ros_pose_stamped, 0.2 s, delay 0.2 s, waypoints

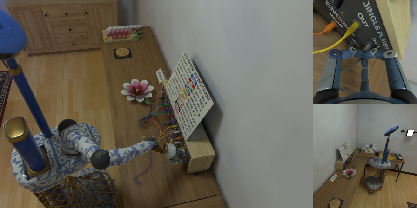R 609 -380 132, 69 -34 -63, -7 -91 42, 0, tips 0 -11 133, 4 2 131, -9 4 133. Base. Camera 28 -902 1430, 38 56 -74, 86 -51 5
pose: {position: {x: 0.6091, y: -0.3804, z: 0.1321}, orientation: {x: 0.902, y: 0.051, z: 0.373, w: 0.211}}
gripper: {position: 0.0002}
thumb: {thumb_x: 0.0000, thumb_y: -0.0106, thumb_z: 0.1330}
index: {index_x: 0.0038, index_y: 0.0015, index_z: 0.1315}
middle: {middle_x: -0.0086, middle_y: 0.0042, middle_z: 0.1335}
base: {forward: 0.0000, left: 0.0000, turn_left: 0.000}

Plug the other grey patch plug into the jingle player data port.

pose: {position: {x: 0.6164, y: -0.3817, z: 0.1318}, orientation: {x: 0.902, y: 0.044, z: 0.381, w: 0.199}}
gripper: {position: 0.0000}
thumb: {thumb_x: 0.0000, thumb_y: 0.0007, thumb_z: 0.1251}
index: {index_x: -0.0087, index_y: -0.0053, index_z: 0.1208}
middle: {middle_x: 0.0070, middle_y: -0.0043, middle_z: 0.1205}
base: {forward: 0.0002, left: -0.0001, turn_left: 0.000}
